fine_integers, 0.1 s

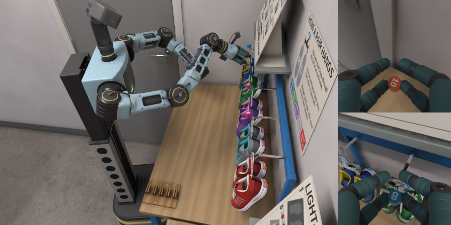R 677 115 1188, 82 15 -56, 18 -98 0, 12, tips 19 -14 131, 19 14 131, -19 15 131, -19 -15 131. L 427 426 915, -22 80 -56, 96 27 0, 11, tips 18 14 131, 19 -14 131, -19 -15 131, -19 15 131. Base. Camera 358 -936 1835, -7 74 -67, 99 -2 -12
67694,11479,118831,-26897,-2480,-14298,1153,1876,-1410,13074,1857,1362,13097,-1857,1477,13115,-1857,-1463,13110,42712,42627,91534,-13704,-18032,-7311,1123,1837,1360,13084,1857,-1383,13115,-1857,-1506,13135,-1857,1463,13112,0,0,0

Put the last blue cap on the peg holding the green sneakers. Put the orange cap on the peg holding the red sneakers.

69512,11708,118652,-26835,-2507,-14480,1193,1879,-1415,13071,1857,1438,13123,-1857,-13,12521,-1857,36,12509,42722,42643,91519,-13702,-18029,-7309,1171,1838,1379,13091,1857,-1423,13063,-1857,-7,12536,-1857,-20,12521,-2,-6,3
